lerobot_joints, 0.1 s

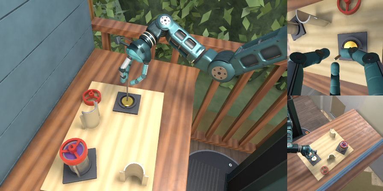R joints 15 30 80 67 -88 112, 597 43 168, 21 45 -87, -36 -79 -49, 26, tips 0 -21 152, 18 10 152, -19 11 152. Torso joints 771. Base. Camera 371 549 711, 19 -63 -75, -93 -36 6
{"j1.pos": 14.7, "j2.pos": 29.7, "j3.pos": 80.0, "j4.pos": 67.4, "j5.pos": -87.7, "j6.pos": 111.7, "grip.pos": 17, "thumb_x.pos": 0.0, "thumb_y.pos": -21.1, "thumb_z.pos": 152.4, "index_x.pos": 18.0, "index_y.pos": 10.4, "index_z.pos": 152.2, "middle_x.pos": -18.6, "middle_y.pos": 10.7, "middle_z.pos": 152.4, "t1.pos": 771.1, "forward.pos": 0.0, "left.pos": 0.0, "turn_left.pos": 0.0}

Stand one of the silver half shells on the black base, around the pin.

{"j1.pos": 14.1, "j2.pos": 29.6, "j3.pos": 82.7, "j4.pos": 68.6, "j5.pos": -90.1, "j6.pos": 110.8, "grip.pos": 17, "thumb_x.pos": 0.0, "thumb_y.pos": -21.2, "thumb_z.pos": 152.4, "index_x.pos": 18.0, "index_y.pos": 10.8, "index_z.pos": 152.2, "middle_x.pos": -18.9, "middle_y.pos": 11.3, "middle_z.pos": 152.4, "t1.pos": 771.1, "forward.pos": 0.0, "left.pos": 0.0, "turn_left.pos": 0.0}
